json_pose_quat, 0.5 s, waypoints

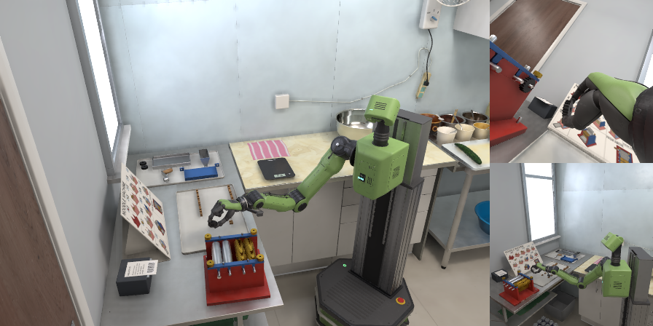R 760 -295 955, 83 -10 -54, 53 -11 84, 17, tips 16 25 124, 16 69 125, 7 45 63, -10 43 56. Base. Camera 1497 810 1973, -56 -67 -49, -76 65 -3
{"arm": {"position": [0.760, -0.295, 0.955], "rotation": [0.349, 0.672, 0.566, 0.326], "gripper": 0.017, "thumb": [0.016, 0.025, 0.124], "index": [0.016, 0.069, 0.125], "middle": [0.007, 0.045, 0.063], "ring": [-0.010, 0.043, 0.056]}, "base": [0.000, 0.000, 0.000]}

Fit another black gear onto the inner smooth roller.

{"arm": {"position": [0.771, -0.203, 0.955], "rotation": [0.258, 0.654, 0.531, 0.473], "gripper": 0.002, "thumb": [0.017, 0.044, 0.118], "index": [0.018, 0.051, 0.120]}}
